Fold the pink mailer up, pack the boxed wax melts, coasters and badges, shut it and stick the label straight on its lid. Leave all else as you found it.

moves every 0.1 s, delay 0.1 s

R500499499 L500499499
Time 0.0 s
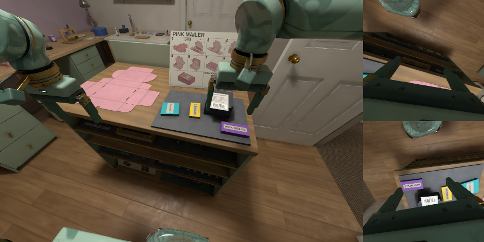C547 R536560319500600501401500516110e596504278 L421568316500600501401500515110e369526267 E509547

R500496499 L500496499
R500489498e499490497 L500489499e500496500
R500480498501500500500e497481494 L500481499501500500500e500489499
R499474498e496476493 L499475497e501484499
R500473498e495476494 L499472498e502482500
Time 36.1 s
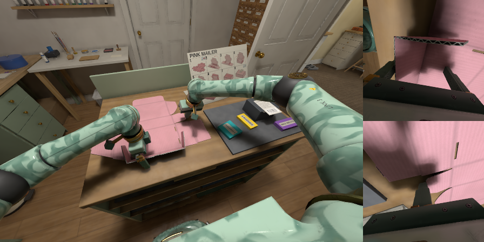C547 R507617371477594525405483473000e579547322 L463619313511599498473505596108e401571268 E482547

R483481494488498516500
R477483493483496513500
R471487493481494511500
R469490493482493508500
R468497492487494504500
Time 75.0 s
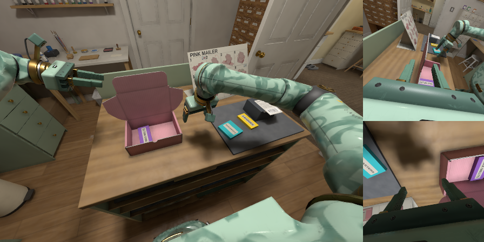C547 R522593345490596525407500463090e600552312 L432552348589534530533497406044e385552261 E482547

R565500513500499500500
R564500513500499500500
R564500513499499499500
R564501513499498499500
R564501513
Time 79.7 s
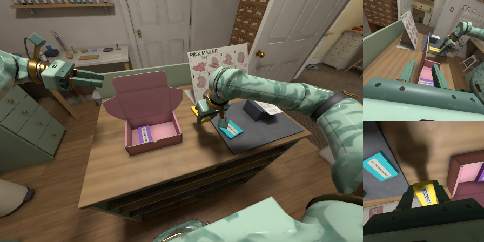C547 R518593340490595530406501466049e591553317 L432552348589534530533497406044e385552261 E482547

R435501492
R435505492e436506514
R441518492
R450532493
R470544497
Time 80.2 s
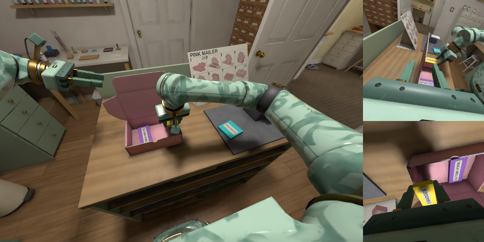C547 R485599336491595531406501467049e559558323 L432552348589534530533497406044e385552261 E482547

R488549500500500502500
R498541501
R501528500
R501514500
R502505500500500500512
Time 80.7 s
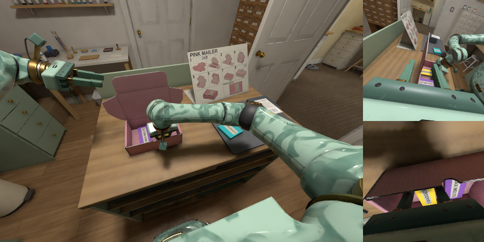C547 R479618336490595531406500467049e557570319 L432552348589534530533497406044e385552261 E482547

hold
hold
hold
R500495500
R500474500
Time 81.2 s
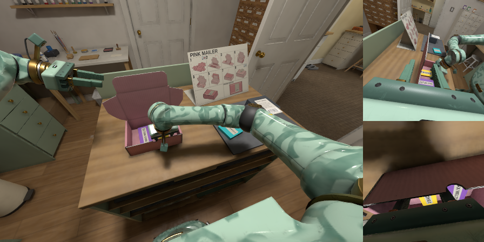C547 R479618336490595531406500467061e557569319 L432552348589534530533497406044e385552261 E482547

R502451501
R512443504
R525449509499498499500e521469509
R541466513499497499500e538482502
R554484514498496499540e552493495
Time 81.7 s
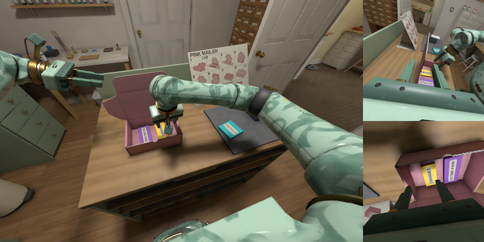C547 R489594340489595530406500465061e566555323 L432552348589534530533497406044e385552261 E482547

R562494510498496499540e560500487
R563499505498496499529e561501481
R563501503499496499500
R563501502498495499500
R564501502498495499500
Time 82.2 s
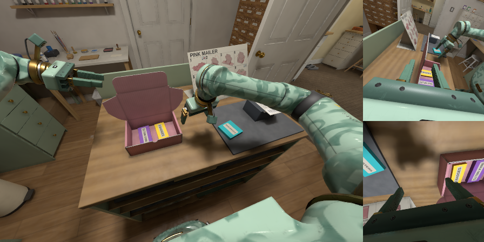C547 R522593343487596526410500457107e598555313 L432552348589534530533497406044e385552261 E482547

R564501502498496499500
R563501502498496499500
R561501502498496499500
R557501502499497499500
R549501502500498499500
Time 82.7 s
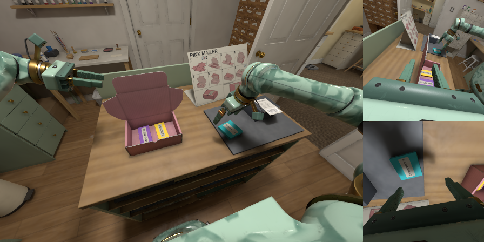C547 R555594344487596523413500450107e622547292 L432552348589534530533497406044e385552261 E482547

R530500501
hold
hold
hold
R498528501
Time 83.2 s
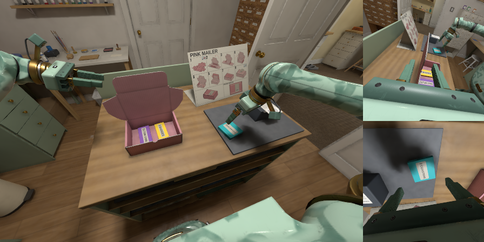C547 R562594345487597523414500449107e625544286 L432552348589534530533497406044e385552261 E482547

R497555501499501500500
R498557500
R499541500
R500522499
R500508498501500500474
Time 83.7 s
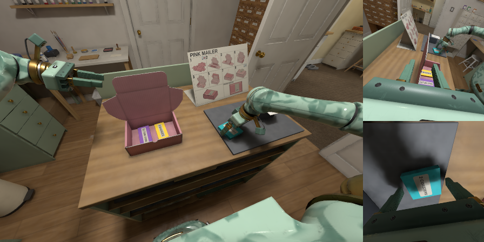C547 R561617345487597522413500450107e623551288 L432552348589534530533497406044e385552261 E482547

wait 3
R500499500
R500499500500500500497
hold
hold
R496474499
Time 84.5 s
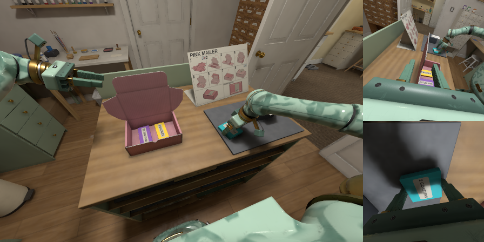C547 R561617345487597522413500450084e623551288 L432552348589534530533497406044e385552261 E482547

R489451499
R473448498500501500500
R456460497500502500500
R445472497500503499500
R440481496500504499500
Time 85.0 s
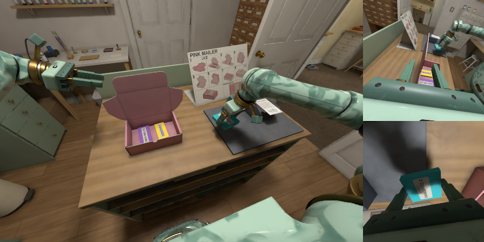C547 R544596344488597522412500453084e614552299 L432552348589534530533497406044e385552261 E482547

R438490496500505500500
R437496495500505501500
R437498495501505500500
R437499495501505500500
R437499495500505501500
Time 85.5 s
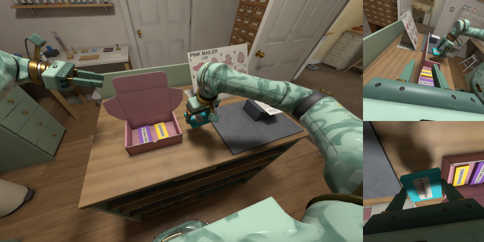C547 R511593342491597524408501461084e585554319 L432552348589534530533497406044e385552261 E482547

R437500495500504501500
R438501495500504501500
R438503495500503501500
R441511496e442509499
R446521497e448518493
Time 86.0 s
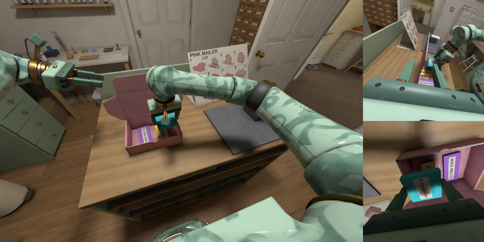C547 R477596340493597524406501467084e553554324 L432552348589534530533497406044e385552261 E482547

R464535500
R483542502501500501500
R495537502
R500526501
R501513501
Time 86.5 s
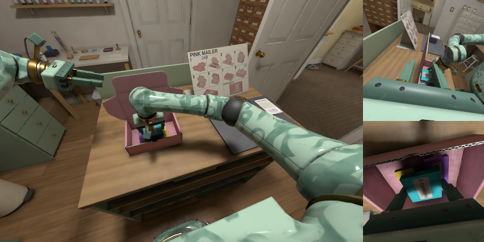C547 R467613340492597524406501467084e542565319 L432551348589534530533497406044e385552261 E482547

R501504500500500501512
R501500500
hold
hold
R501496500
R501476500503500501500
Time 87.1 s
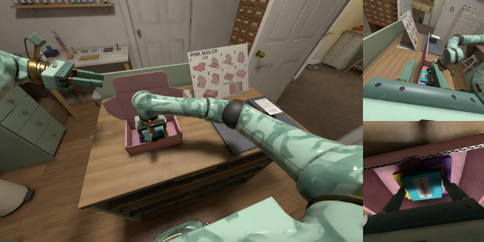C547 R467614341492597524406500467096e543565319 L432552348589534530533497406044e385552261 E482547

R504457500507500502500
R518455503509500503500
R533466505509500503460 L503500499
R547482508508500503460 L513504502501500501500
R552496511508500503460e555507497 L522507504502500501500
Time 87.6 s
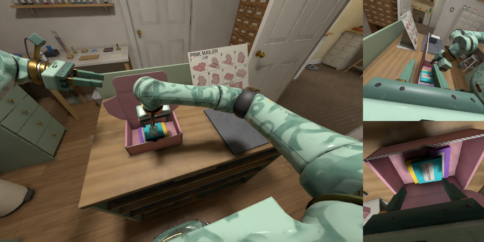C547 R476596342487592537406500467060e558557323 L433552348589534530533497406044e386553261 E482547

R545513514508500503478 L527509505503500501500
R532526517508500503500 L526509504
R516532516507500502500 L516506502
R503530513506500502500 L505501501501500500460
R498518507 L499499499501500500460
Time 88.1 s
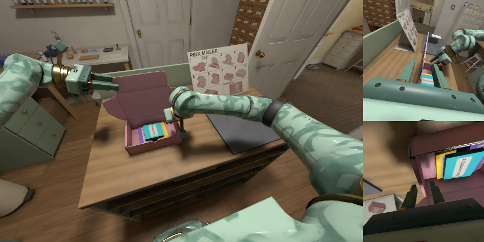C547 R493606350483585549406500467034e574568318 L444556350589534531533500406044e388556263 E482547

L499499499500500500467
hold
hold
hold
R500500499500500500474
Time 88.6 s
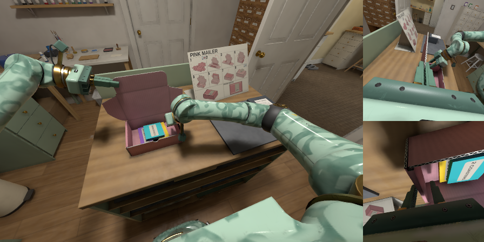C547 R493610351482584551406500467034e575569317 L444556350589534531532501405002e388556263 E482547

hold
hold
R499499499500500500500
hold
hold
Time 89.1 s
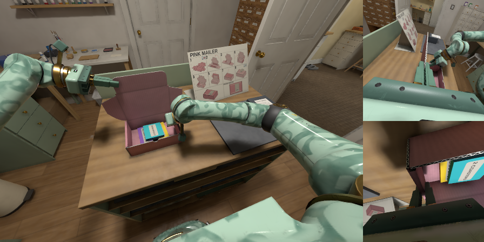C547 R493610351483584551405500467009e574569317 L444556350589534531532501405002e388556263 E482547

L503501494518499506500
L505503489535499512500
L506506486542500515500
L506508488543500516500
L506511489543500516500
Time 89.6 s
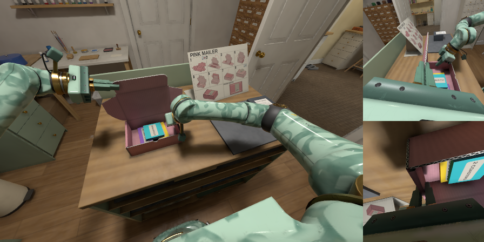C547 R493610352483584551405501468009e574569317 L445557345584529546529549418002e383567251 E482547

L506513491542500515500
L506515493542500516500
L505515495542500516500
L505516497542500515500
L504517499542500515500
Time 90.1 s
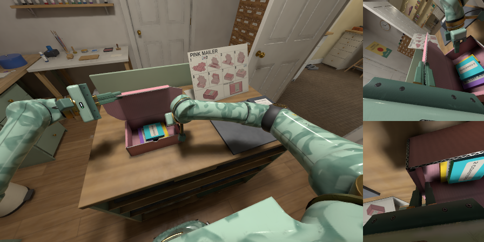C547 R493610352483584551405501468009e574569317 L447563341578507562508597479002e390588240 E482547

L503517502542500515500
L502517504542500515500
L501516507542499515500
R498499498 L501513507536499513500
L502503503505499503500
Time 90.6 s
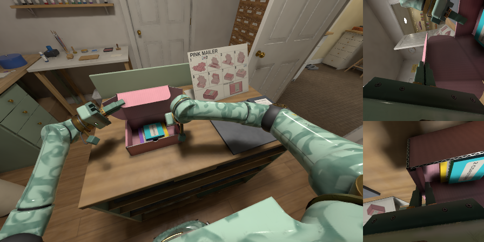C547 R494610352483584552405501468009e574569317 L446571342580480557483583553002e411602242 E482547

L504492497473499492500e479493490
L505486494456499486500
R498499498500499501525 L503485495453500484524
L499486496456500485500
R500498499 L491485494463499487500
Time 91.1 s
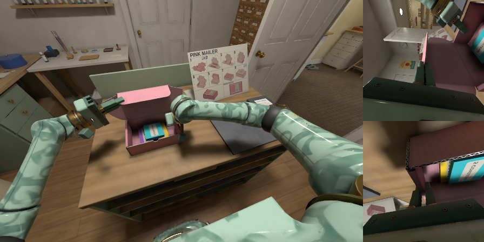C547 R493610351482584551405500468034e574569317 L447566341578500563500600500025e392590239 E482547

R501488497 L477486484473500490500
R502477494 L468488477485502496518
R502473493 L470492486505510509500
R505473495500497500510 L477497499522520522500
R518477503500482502500 L482499507530525527500
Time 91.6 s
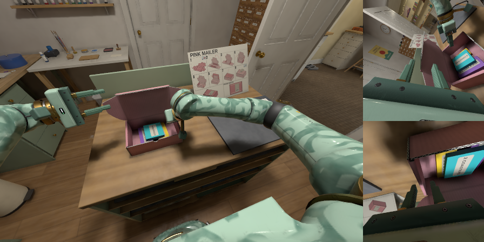C547 R494600349482584551406500467034e576564319 L435561335582515555499597476044e382578239 E482547

R531480510501466504500 L483500508531525528500
R536479514502459506500 L485502506530524528500
R533476515503459506500 L486505506529523527500
R526472520503459506500 L487510506529523526500
R519468525503457507500 L489514506529524527500
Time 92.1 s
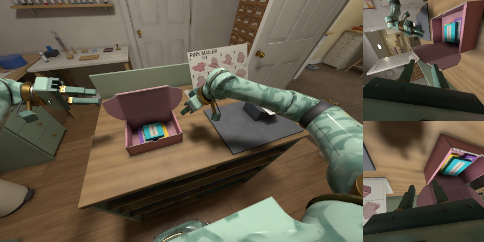C547 R509588355449580531443496418044e602557309 L425562339589536530455580539044e387568256 E482547

R509467528503456507500 L492516506529524528500
R498470528503457507500 L494516505529523527500
R485477525503460506500 L494518504528522526500
R472492519503465505500 L494520504527521526500
R469503511503474504500 L495517504523518521500
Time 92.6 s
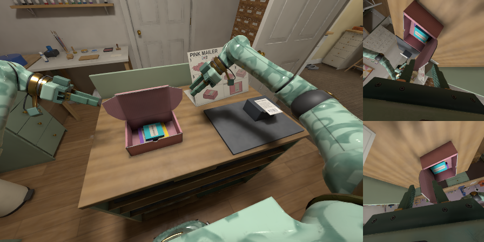C547 R509574369432572487516498401044e582553320 L422572341574564521457520588044e392564263 E482547

R481505504502487502500 L497509502512510511500
hold
R501500498500500499500
hold
R499500500 L500500500500500500500
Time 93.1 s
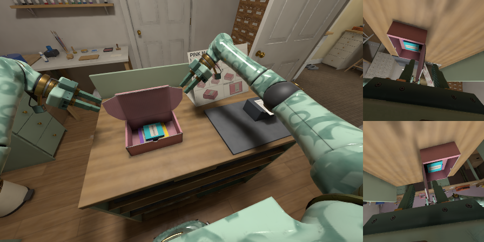C547 R502576371433571476533500406044e573552323 L421575342567570523467500595044e393565264 E482547

hold
hold
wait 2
L501499499
hold
hold
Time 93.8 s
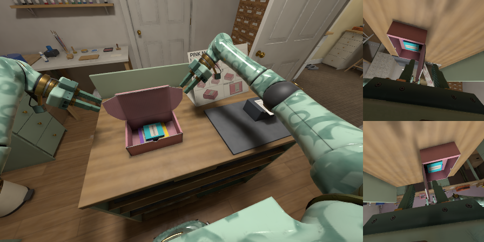C547 R502576371434571476533499406044e573552323 L421575342567571523467500595044e393565263 E482547

hold
R495507497500501500500 L507507502
R490514494 L514514505499501500500e512510505
R488518492499502500500 L518518507
R489517493 L517516507499501500500
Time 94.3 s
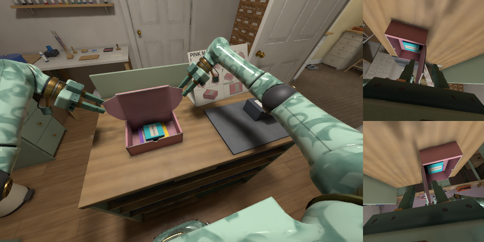C547 R499581369433571477531499405044e573556322 L426580344567571522468501595044e397568265 E482547

R493510496499501500500 L510510503
hold
hold
hold
R500499499500500500460 L501499500500500500460
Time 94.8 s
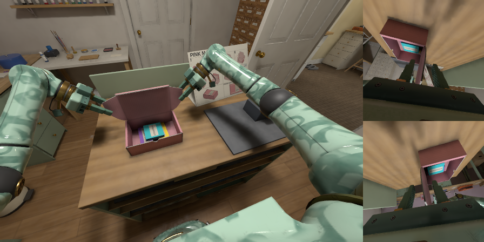C547 R497583368433571477530498405044e573557322 L428583345568571521469502595044e399570266 E482547

R500499499500500500460 L500499500500500500460
R500499499500500500467 L500499499500500500467
L500500499
hold
hold
R502500494501516499500 L503500495500484501500
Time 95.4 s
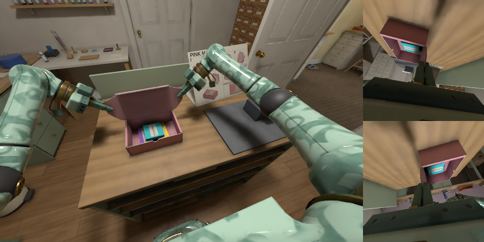C547 R497583368433571477530498405002e573558322 L428583345568571521469502595002e399570266 E482547

R503501488501533499500 L505500490501467501500
R502501483502540499500 L509500486502460501500e490538460
R500502484501541499500 L511501488501458501500e497531467
R497502485500541499500 L512501491501458501500e502522478
R496503485500541500500 L513502492500458501500e509516491
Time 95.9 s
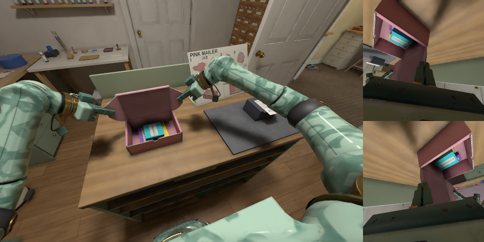C547 R497583362435571528462501408002e594560313 L432582340537570561415499552002e395586249 E482547

R494503487500540500500 L514502494500459501500e517513505
R492503489500541500500 L514502497500459500500e528511516
R490503492499541500500 L514502500500459500500e540511524
R490503494501540501500e447511515 L514503501502460500500
R494506493508530505500 L512505497509469502500
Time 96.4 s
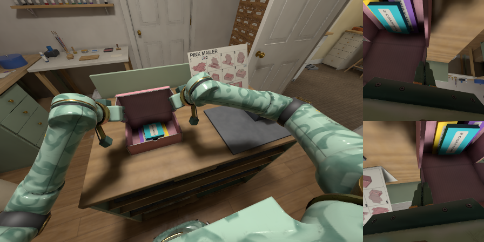C547 R492584356470568567409500459003e578564319 L440583338484568572403500478002e412593257 E482547

R499510491516518507500 L509509492517482505500e506513489
R503512488521509508500 L506511488521492507500e481508478
R504513488523505508500 L503513487523497508500e472504474
R505514490522501508500 L502514488522500509500e473501475
R506514491522500507500 L501514489522501509500e477499478
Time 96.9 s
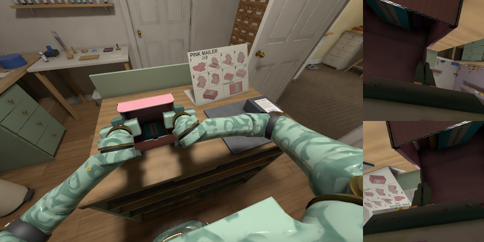C547 R492589349474534591404498473002e577576313 L444588333467534588407504463002e406596246 E482547

R506513492521500506500 L501514490520501509500e483499483
R504513494518500505500 L500513492518501508500
R503508497511500503500 L499509496511500506500
L499504498
hold
